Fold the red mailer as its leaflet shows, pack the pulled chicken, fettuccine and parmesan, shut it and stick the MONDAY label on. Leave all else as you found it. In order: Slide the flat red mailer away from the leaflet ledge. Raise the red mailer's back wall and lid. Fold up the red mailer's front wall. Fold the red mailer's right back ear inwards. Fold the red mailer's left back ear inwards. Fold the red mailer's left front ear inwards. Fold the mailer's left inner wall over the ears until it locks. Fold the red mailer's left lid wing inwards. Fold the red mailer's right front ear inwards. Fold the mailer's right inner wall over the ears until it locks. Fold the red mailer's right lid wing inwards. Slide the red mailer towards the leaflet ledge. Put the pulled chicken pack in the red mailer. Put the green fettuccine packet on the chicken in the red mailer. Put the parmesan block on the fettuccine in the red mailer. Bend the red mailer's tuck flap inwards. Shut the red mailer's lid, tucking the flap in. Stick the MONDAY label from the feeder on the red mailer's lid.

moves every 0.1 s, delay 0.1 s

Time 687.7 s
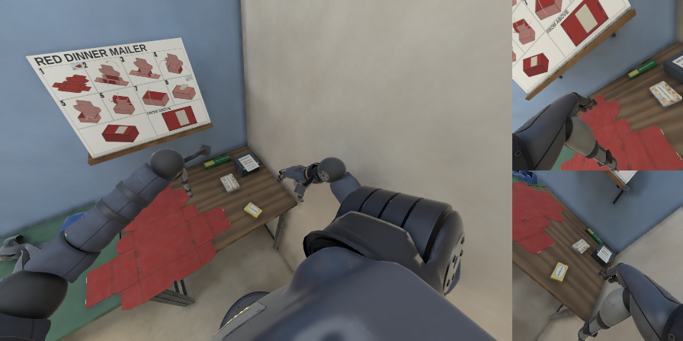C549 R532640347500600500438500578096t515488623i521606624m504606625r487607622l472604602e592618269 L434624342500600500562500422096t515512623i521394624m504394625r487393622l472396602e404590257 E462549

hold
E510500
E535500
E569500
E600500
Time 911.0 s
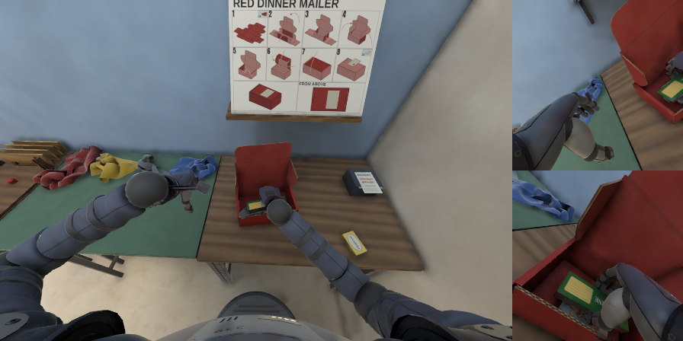C549 R508658342499599516485484598047t515513624i520575625m505575626r487572621l472571609e570633257 L447621326500600500505500400073t515497625i521409626m504410625r488409622l472409609e379598267 E501549

hold
Rt500513499i500498500m500491497
Rt500504500i500499500m500497499r500499500
Rt500499500i500501500m500501500r500501500l500501500
Rt500498500i500502500m500502500r500503500l500503500
Rt500497500i500503500m500503500r500504500l500504500
Rt500496500i500504500m500504500r500505500l500505500
Rt500491500i500512500m500513500r500514500l500516500
Rt500494500m500511499r500513500l501513500
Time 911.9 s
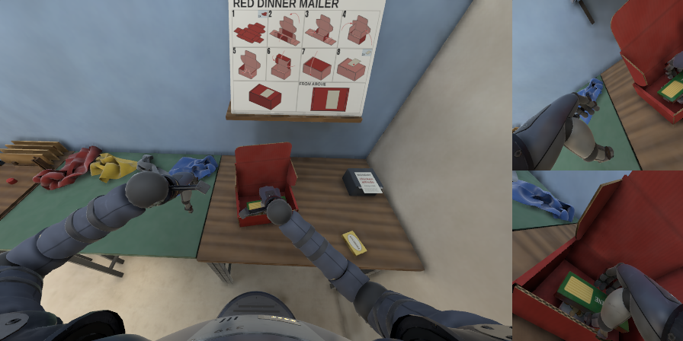C549 R508658342499599516486484598055t514509624i520579625m504580626r487577621l472577609e570633257 L447621326500600500505500400073t515497625i521409626m504410625r488409622l472409609e379598267 E501549

hold
Ri501502500l500503499
Rt501500500
hold
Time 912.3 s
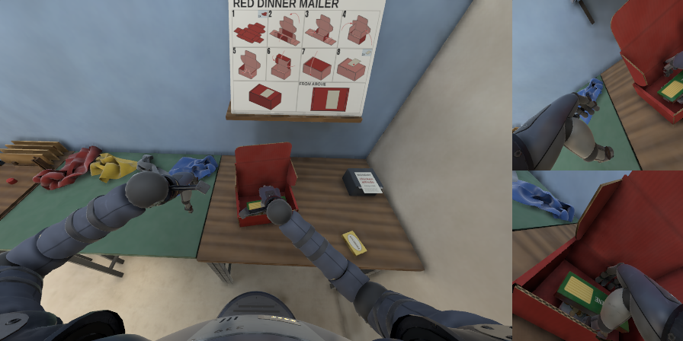C549 R508658342499599516486484598070t515504624i521588625m504589625r487588621l472591609e570633257 L447621326500600500505500400073t515497625i521409626m504410625r488409622l472409609e379598267 E501549

Rm500499500
hold
R500499500
R501494500497500500500
R501485499495500500500
R501470498493500500500e497495518
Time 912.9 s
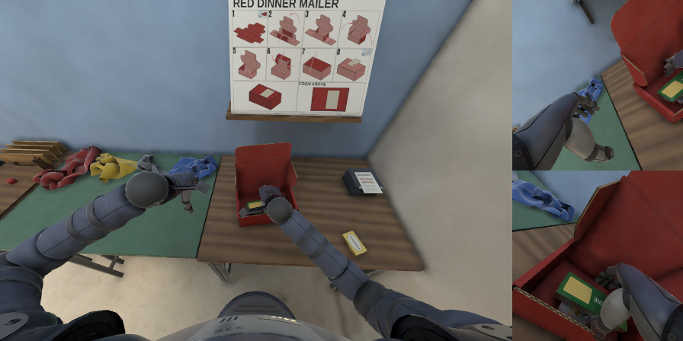C549 R508656342499599512486488598069t515504624i521588625m504588625r487589621l472591609e570632259 L447621326500600500505500400073t515497625i521409626m504410625r488409622l472409609e379598267 E501549

R503460493492500499500e500492524
R511467478493500499500e508495510
R520483464495500499500e518500488
R531493464496500499500
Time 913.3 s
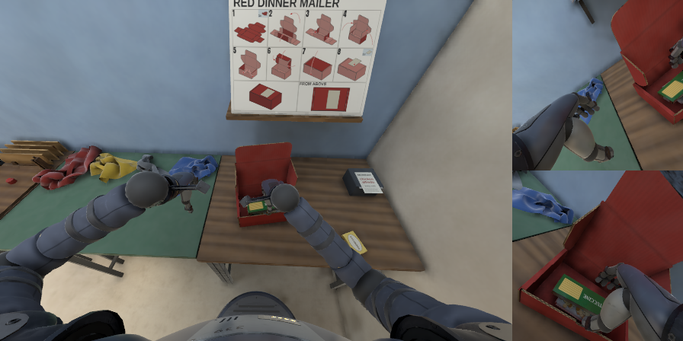C549 R512643333500600503486497599069t515504624i521588625m504588625r487589621l472591609e574630262 L447622326500600500505500400073t515497625i521409626m504410625r488409622l472409609e380598266 E501549

R540497475497500500500
R549500490
R554502502
R556502507
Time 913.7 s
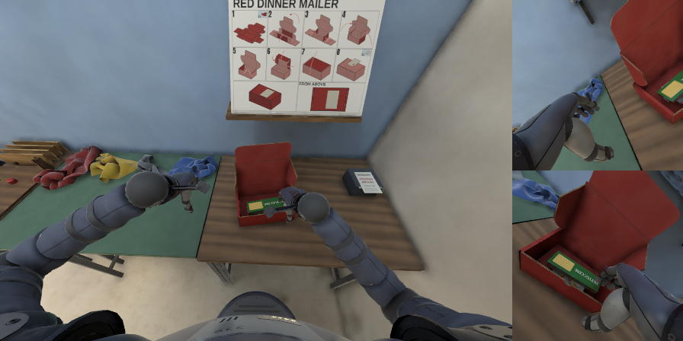C549 R535643328500600500486500599069t515504624i521588625m504588625r487589621l472591609e589628253 L447621326500600500505500400073t515497625i521409626m504410625r488409622l472409609e379598267 E501549

R553501507
R542500505
R528500503
R513500501
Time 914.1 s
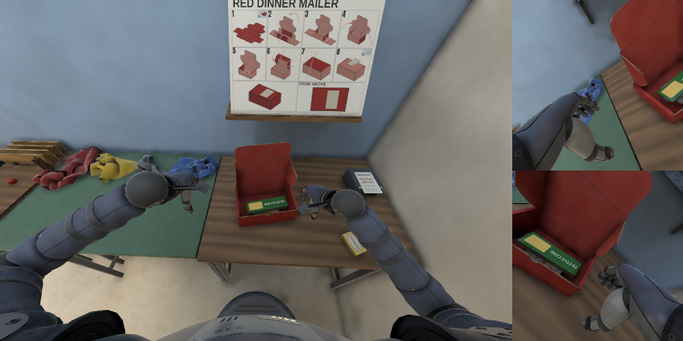C549 R549643329500600500485500599069t515504624i521588625m504588625r487589621l472591609e602621247 L447621326500600500505500400073t515497625i521409626m504410625r488409622l472409609e379598267 E501549

R504500501
hold
hold
hold
hold
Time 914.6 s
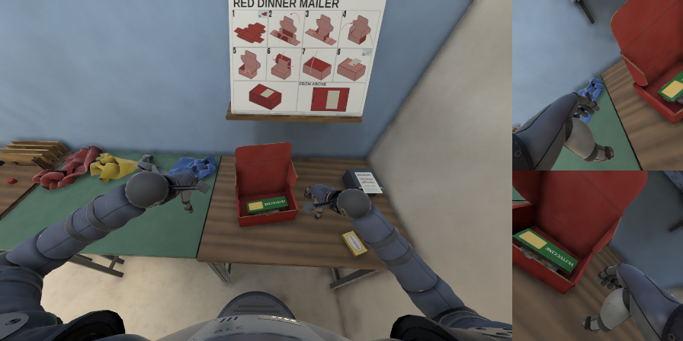C549 R551643330500600500486500599069t515504624i521588625m504588625r487589621l472591609e603621246 L447622326500600500505500400073t515497625i521409626m504410625r488409622l472409609e379598267 E501549

R502500499499499500500e498502498
R505500498499498500500e495505493
R509500496499496501500e492508487
R513501494499495502500e488510483
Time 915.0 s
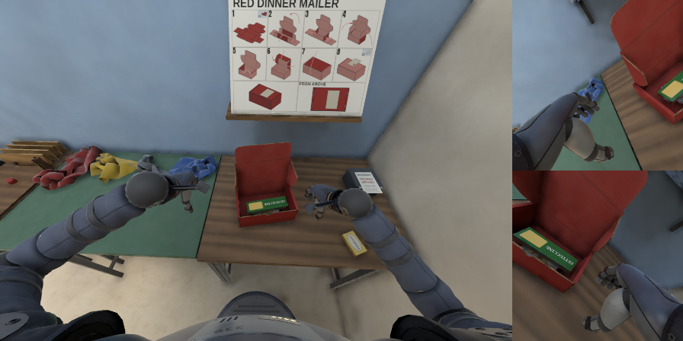C549 R553643329499600499483501598069t515504624i521588625m504588625r487589621l472591609e601623244 L447621326500600500505500400073t515497625i521409626m504410625r488409622l472409609e379598267 E501549

R518502492499495502500e486511479
R523504490499495502500e483511475
R528505486499495502500e481510472
R532507482500495501500e480509469
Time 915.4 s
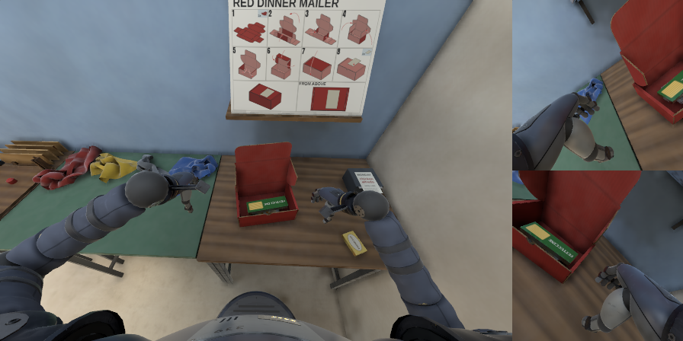C549 R560644325496600498476501597069t515504624i521588625m504588625r487589621l472591609e594627233 L447621326500600500505500400073t515497625i521409626m504410625r488409622l472409609e379598267 E501549

R536509478500496500500e480508468
R538511474501496500500e480506467
R537511472501497499500e480503468
R535510471501498498500e482501471
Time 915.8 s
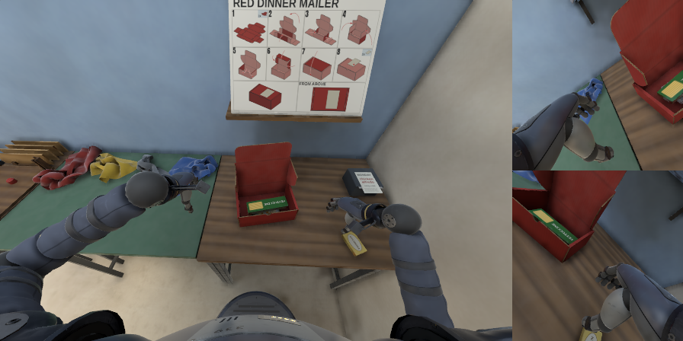C549 R576648315495600498470500595069t515504624i521588625m504588625r487589621l472591609e586629219 L447621326500600500505500400073t515497625i521409626m504410625r488409622l472409609e379598267 E501549

R532508471501498497500e484499474
R527507474501498497500e487499478
R521505479e490498484
R514504486500500498500e494499490
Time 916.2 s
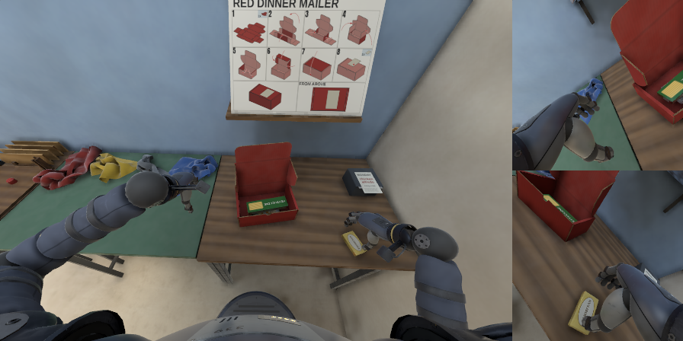C549 R588651304499600500468499595069t515504624i521588625m504588625r487589621l472591609e580629210 L447621326500600500505500400073t515497625i521409626m504410625r488409622l472409609e379598267 E501549

R506502493e497499495
hold
hold
hold
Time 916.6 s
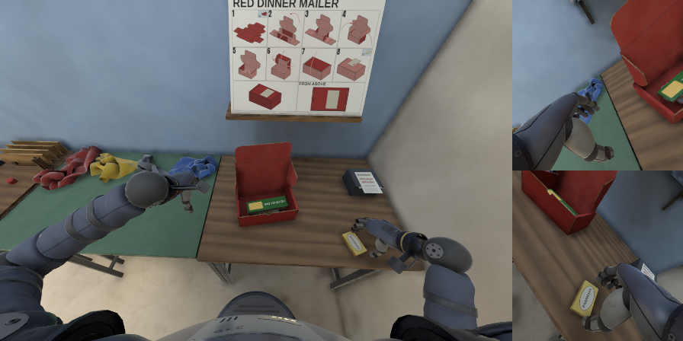C549 R591652301500600500468500595069t515504624i521588625m504588625r487589621l472591609e579629208 L447621326500600500505500400073t515497625i521409626m504410625r488409622l472409609e379598267 E501549

hold
R500502501t500492500i500509500m500509500r500509500l500507497
R500504502t500485499i500516499m500516500r500517500l500512495
R499506503
R498508503l500506497
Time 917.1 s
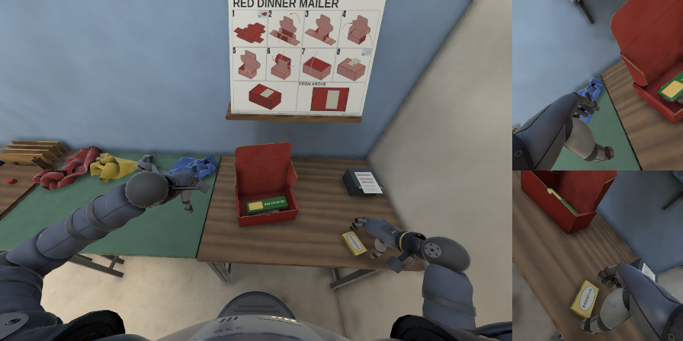C549 R591653302500600500468500595093t515493624i521601625m504601625r487602622l472600605e579629209 L447621326500600500505500400073t515497625i521409626m504410625r488409622l472409609e379598267 E501549

R498509503
R498509503
R498509504
R499510504
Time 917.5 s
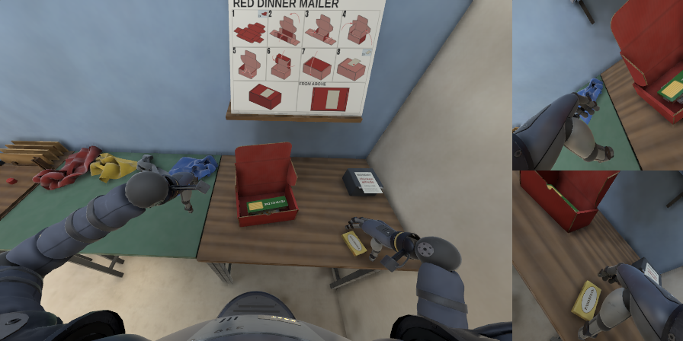C549 R590657303500600500468500595096t515489623i521605624m504604625r487605621l472603603e578630209 L447621326500600500505500400073t515497625i521409626m504410625r488409622l472409609e379598267 E501549

R499512503
R499513502
R499515501
R500516500
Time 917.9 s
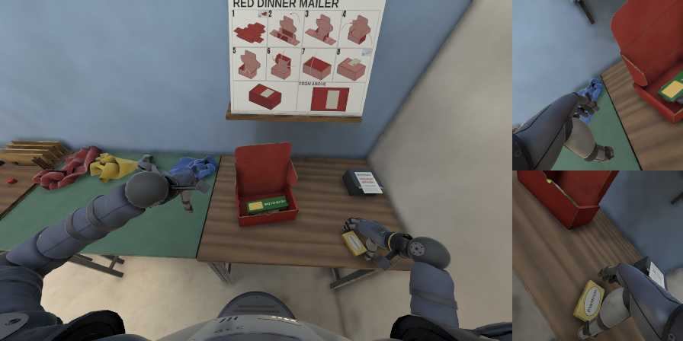C549 R590662304500600500468500595096t515489623i521605624m504604625r487605621l472603603e576630209 L447621326500600500505500400073t515497625i521409626m504410625r488409622l472409609e379598267 E501549

R500513500
R500509500
hold
hold
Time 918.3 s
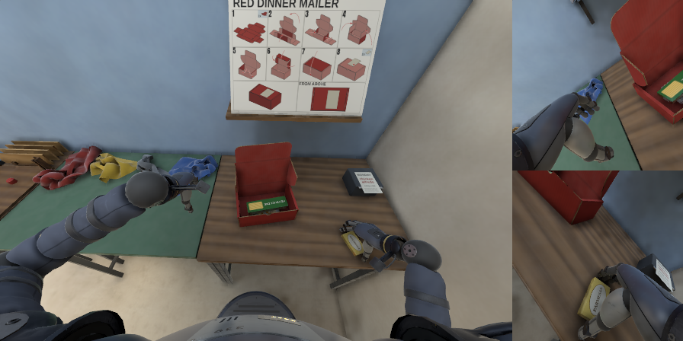C549 R590667304500600500468500595096t515489623i521605624m504604625r487605621l472603603e575630209 L447621326500600500505500400073t515497625i521409626m504410625r488409622l472409609e379598267 E501549

R500500500
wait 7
Rt500508501i500492501m500495500r501494500l500497502
hold
Rt500507500i500493500m500495500r500494500l500497502
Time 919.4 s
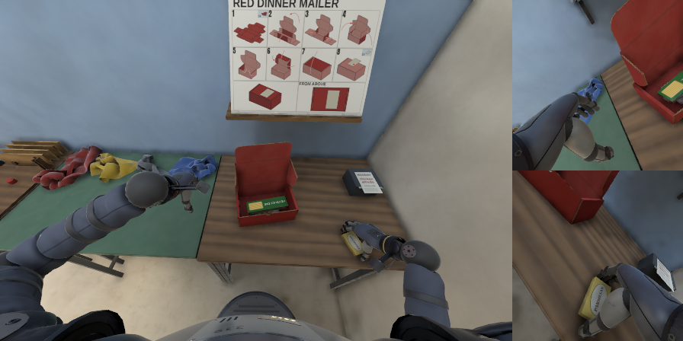C549 R590667304500600500468500595088t515496624i521598625m504600625r488601621l472601604e575630209 L447621326500600500505500400073t515497625i521409626m504410625r488409622l472409609e379598267 E501549

Rt500505500i500495500m500495500r500494500l500497501
Rt500505500i500495500m500495500r500494500l500496502
Rt500506500i500494500m500495500r500494500l500495502
Rt500501500i500499500m500495500r500494500l500495502
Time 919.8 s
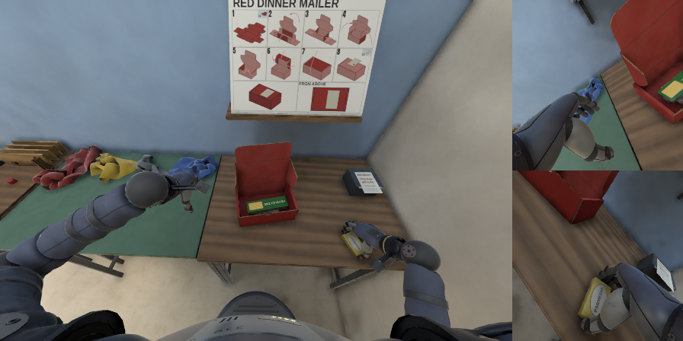C549 R590667304500600500468500595078t515501624i521593625m504594625r488593621l472595607e575630209 L447621326500600500505500400073t515497625i521409626m504410625r488409622l472409609e379598267 E501549

Rm500495500r500494500l500497501
Rm500495500r500500501l500493502
Rt499507501i500497500m499500500r500499500l500496501
Rt500515501i500493501m500499500
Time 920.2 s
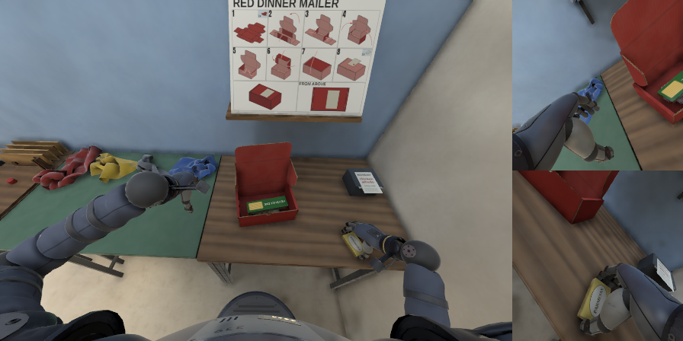C549 R590667304500600500468500595078t516499624i521592625m504591625r488591622l472588609e575630209 L447621326500600500505500400073t515497625i521409626m504410625r488409622l472409609e379598267 E501549

Rt500520501i499491501m500497500
Rt500519500i499491501m500495500r500497500
Ri500490500
R500498500
R500493500e499501502
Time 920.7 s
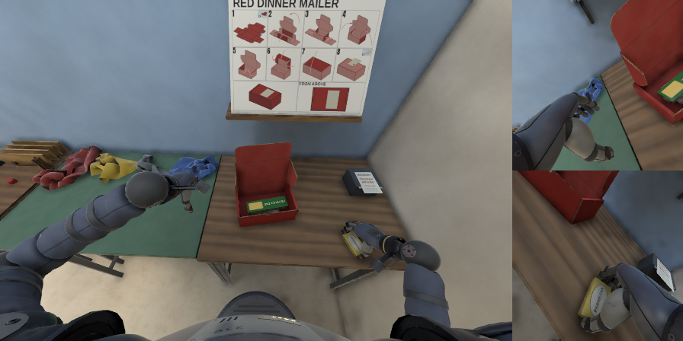C549 R590667304500600500468500595075t516502624i521592625m504592625r487592621l472588609e575630209 L447621326500600500505500400073t515497625i521409626m504410625r488409622l472409609e379598267 E501549

R500485500e502500503
R500474500e507499504
R499464502e511499508
R496457507e514501516
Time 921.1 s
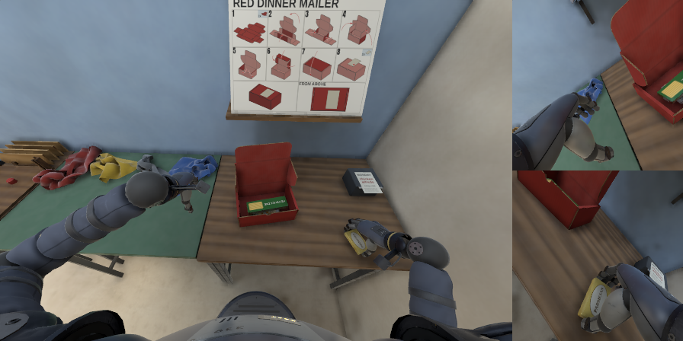C549 R590657305500600500468500595075t516502624i521592625m504592625r487592621l472588609e577630211 L447621326500600500505500400073t515497625i521409626m504410625r488409622l472409609e379598267 E501549

R490458515e514503525
R479469524500503500500e505506532
R467481530499506500500e492509536
R459489533500508500500e482511537
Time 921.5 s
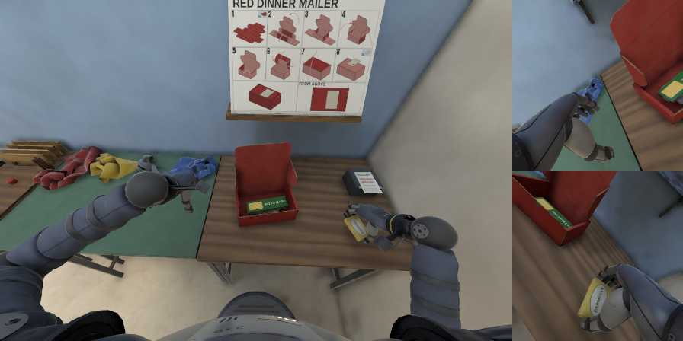C549 R581643314500600500472500596075t516502624i521592625m504592625r487592621l472588609e579633223 L447621326500600500505500400073t515497625i521409626m504410625r488409622l472409609e379598267 E501549

R455493534500509500500e482509535
R453495530500508500500e489505530
R452496524501506500500e491502525
R451497516501504501500e493501519
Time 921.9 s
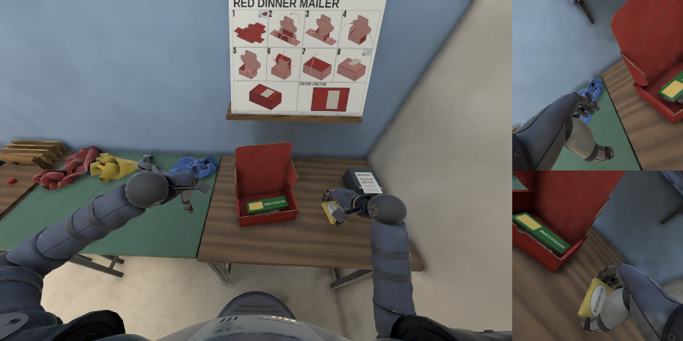C549 R562641326501600500483500599075t516502624i521592625m504592625r487592621l472588609e574635236 L447621326500600500505500400073t515497625i521409626m504410625r488409622l472409609e379598267 E501549

R448498508500503501500e497500516
R445499500t499517500m501495500e497500513
R444500495e495500512
R443499493e495500516
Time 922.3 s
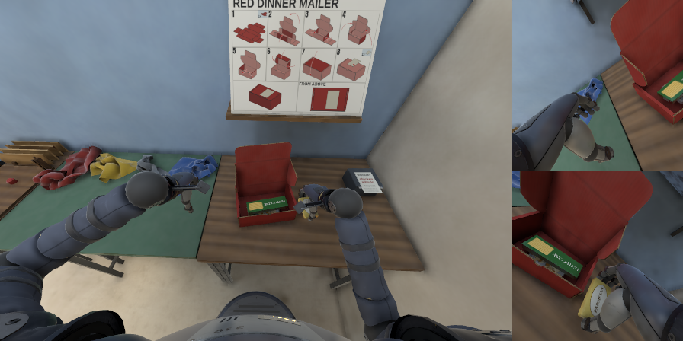C549 R539641328500600500486500599075t515502624i521591625m504592625r487592621l472588609e572635243 L447622326500600500505500400073t515497625i521409626m504410625r488409622l472409609e379598267 E501549

R444500494e498498523
R447500499e499495531
R453501508e499491539
R463502525e496488545
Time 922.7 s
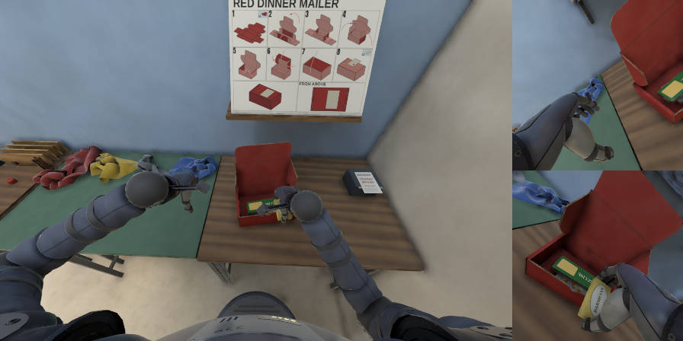C549 R516641328500600500486500599075t515502624i521591625m504592625r487592621l472588609e571633256 L447621326500600500505500400073t515497625i521409626m504410625r488409622l472409609e379598267 E501549

R473503536e498485546
R483502534e501484539
R491501524e504487527
R497500511e503493513
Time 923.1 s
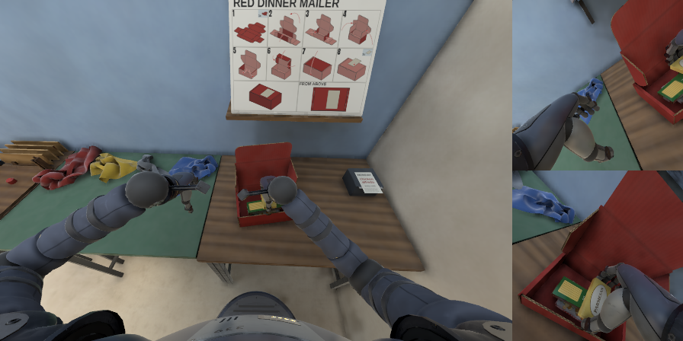C549 R508642340500600499486501599075t515502624i521591625m505592625r487592621l472588609e570627272 L447622326500600500505500400073t515497625i521409626m504410625r488409622l472409609e379598266 E501549

hold
R500499499
hold
R500502500
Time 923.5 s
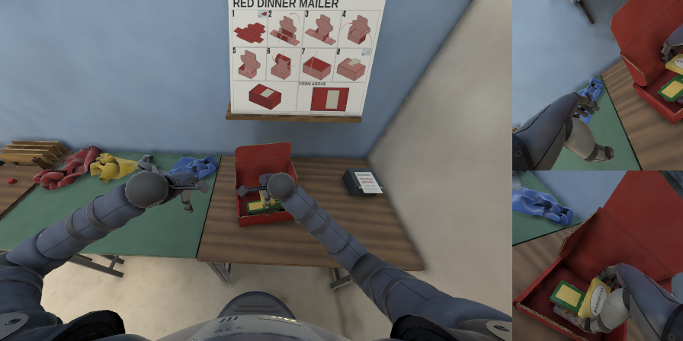C549 R508642341500600500486500599075t515502624i521591625m505592625r487592621l472588609e571626273 L447621326500600500505500400073t515497625i521409626m504410625r488409622l472409609e379598267 E501549

R500508500
R500514500500501500500
R500521500
R500525500
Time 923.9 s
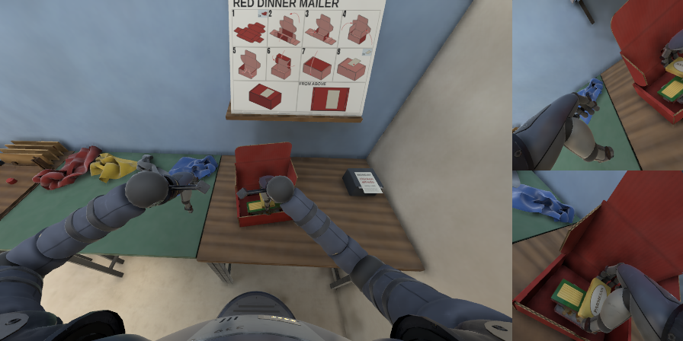C549 R508647342500600500486500599075t515502624i521591625m505592625r487592621l472588609e571627271 L447621326500600500505500400073t515497625i521409626m504410625r488409622l472409609e379598267 E501549

R500523499
R501516500
R501510500
R500506500
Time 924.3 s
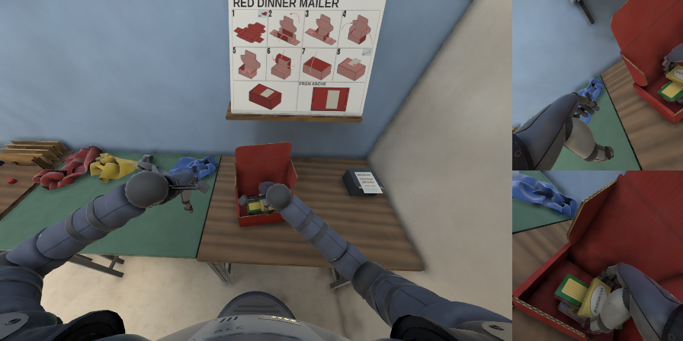C549 R508655341500600500486500599075t515502624i521591625m505592625r487592621l472588609e572629268 L447621326500600500505500400073t515497625i521409626m504410625r488409622l472409609e379598267 E501549

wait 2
R500500500
hold
Rt500511501i499494501m500497500r500497500
Rt500503500i500499500m500499500r500499500
Rt500499500i500501500m500501500r500501500l500501500
Rt500498500i500502500m500503500r500503500l501500500
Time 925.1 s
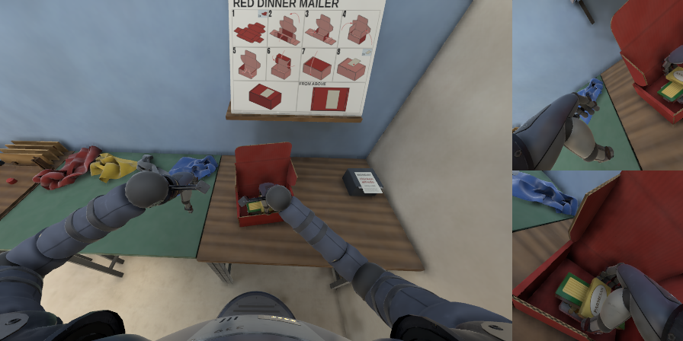C549 R508656341500600500486500599078t515500624i521592625m504592625r487592621l472588609e571629267 L447621326500600500505500400073t515497625i521409626m504410625r488409622l472409609e379598267 E501549

Rt500497500i500504500m500504500r500504500l501501500
Rt500496500i500506500m500505500r500506500l500505498
Rt500495500i500506500m500506500r500507500l499511495
Rm500504500l500508497
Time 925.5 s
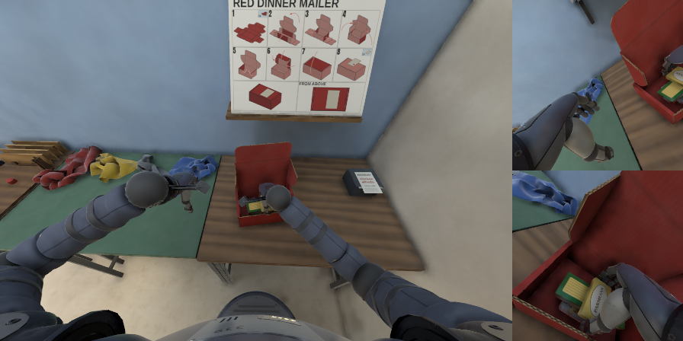C549 R508656341500600500486500599089t515495624i521599625m504598625r487599621l473592608e571629267 L447621326500600500505500400073t515497625i521409626m504410625r488409622l472409609e379598267 E501549

Rr500502500l499508496
hold
hold
hold
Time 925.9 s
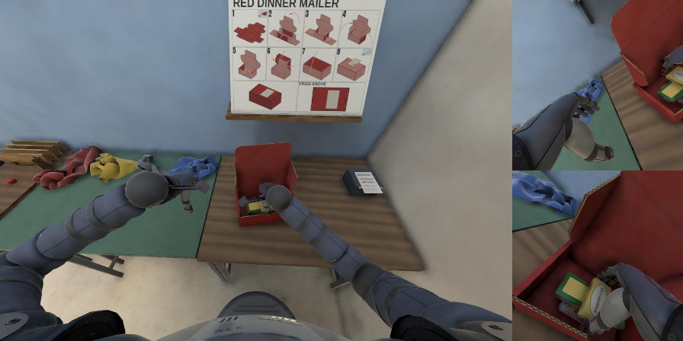C549 R508656342500600500486500599092t515494624i521601625m504600625r487601621l472600604e571629267 L447621326500600500505500400073t515497625i521409626m504410625r488409622l472409609e379598267 E501549

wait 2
R500497499501500500500
R500487499502500500500
R502477496503500500500
R505470489
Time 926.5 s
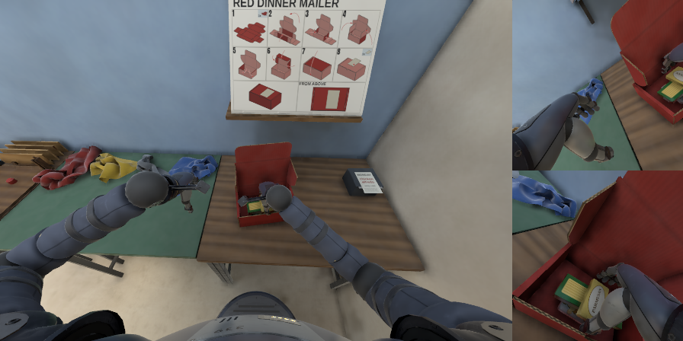C549 R508651341500600502486498599091t515495625i521601625m504600625r487601621l472600604e572628268 L447621326500600500505500400073t515497625i521409626m504410625r488409622l472409609e379598267 E501549

R511471478
R518481467499500500500e519500487
R526491465497500500500e527499481
R536497475
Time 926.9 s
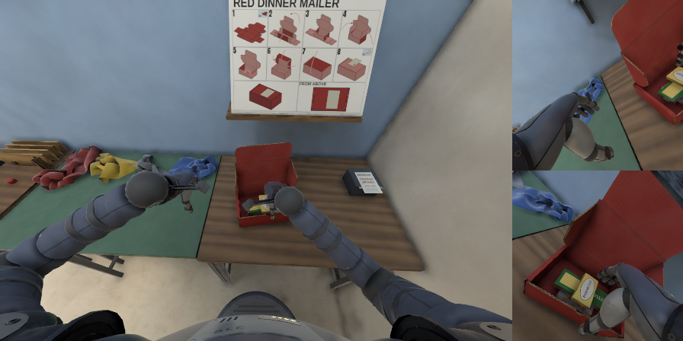C549 R515642329500600502487498599092t515494624i521601625m504600625r487601621l472600604e580628263 L447621326500600500505500400073t515497625i521409626m504410625r488409622l472409609e379598267 E501549

R545500490498500499500
R551501500
R554501505
R554501508
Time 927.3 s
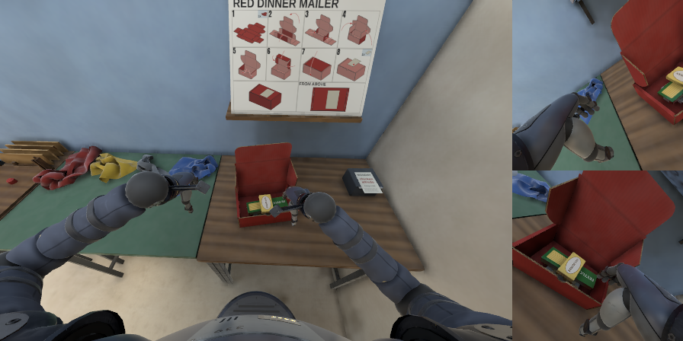C549 R539642328500600500486500599092t515494624i521601625m504600625r487601621l472600604e596623254 L447622326500600500505500400073t515497625i521409626m504410625r488409622l472409609e379598267 E501549

R552501511500499500500
R550500516500497500500
R548500521500496500500
R546499526500496500500
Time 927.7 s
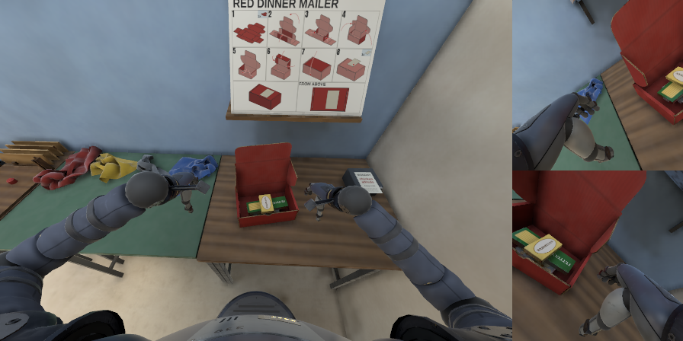C549 R557643334500600500483500598092t515494624i521601625m504600625r487601621l472600604e611614249 L447621326500600500505500400073t515497625i521409626m504410625r488409622l472409609e379598267 E501549

R541499527500496500500
R531499521500496500500
R520499513
R509499506501499500500
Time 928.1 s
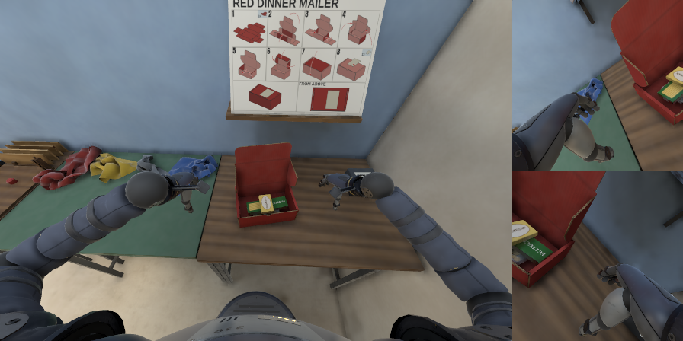C549 R571642343500600500478500597092t515494624i521601625m504600625r487601621l472600604e616607251 L447622326500600500505500400073t515497625i521409626m504410625r488409622l472409609e379598267 E501549

hold
hold
hold
hold
L501499503502499501500
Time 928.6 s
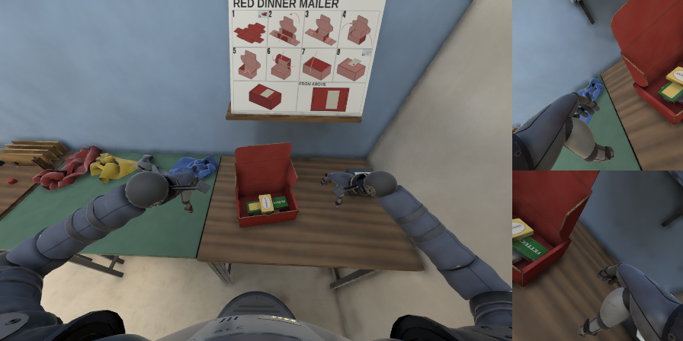C549 R571642343500600500477500597092t515494624i521601625m504600625r487601621l472600604e617607251 L447622326500600500505500400073t515497625i521409626m504410625r488409622l472409609e379598267 E501549

L502496507506498502500e502499506
L505492513510497503500e504497512
L507488519515497504500e506496516
L510483522519496504500e508496519
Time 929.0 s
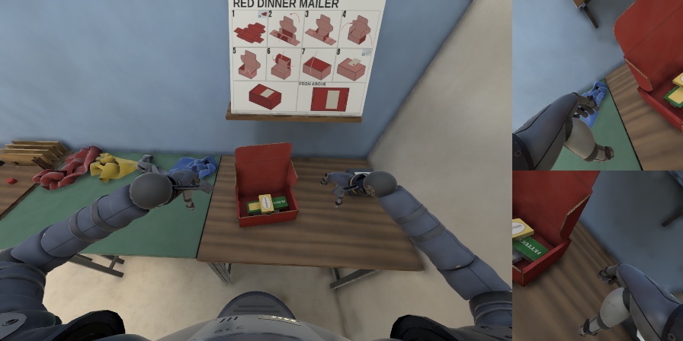C549 R571642343500600500477500597092t515494624i521601625m504600625r487601621l472600604e617607251 L449619331497599511508511401073t515497625i521409626m504410625r488409622l472409609e381597271 E501549

L512477523523496504500e509494521
L515472521525497503500e509492522
L516470517525498502500e509491521
L516470513523500501500e508491519
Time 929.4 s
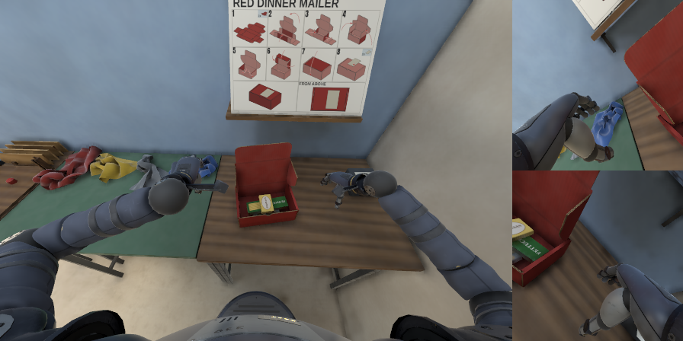C549 R571642343500600500477500597092t515494624i521601625m504600625r487601621l472600604e617607251 L454609341490590543511544411073t515497625i521409626m504410625r488409622l472409609e385594280 E501549

R500500500 L515473509520501500500e507491516
L511479505516501500500e504493511
L507487502510501500500e503496506
L503495501e502498503
